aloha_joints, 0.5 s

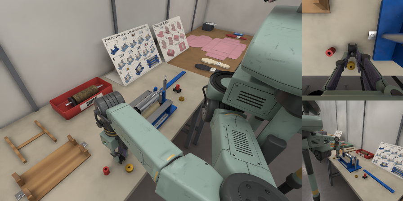R joints -114 105 86 131 76 84 -15, 469 264 842, 0 0 -100, -1 -100 0, 22. Torso joints 605. Base. Camera 195 463 1385, 44 -62 -65, -81 -59 3
[-1.994, 1.830, 1.493, 2.278, 1.322, 1.465, -0.269, 0.18, 0.605, 0.000, 0.000, 0.000]

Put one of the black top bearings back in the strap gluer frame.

[-1.996, 1.829, 1.492, 2.281, 1.324, 1.463, -0.268, 0.00, 0.605, 0.000, 0.000, 0.000]
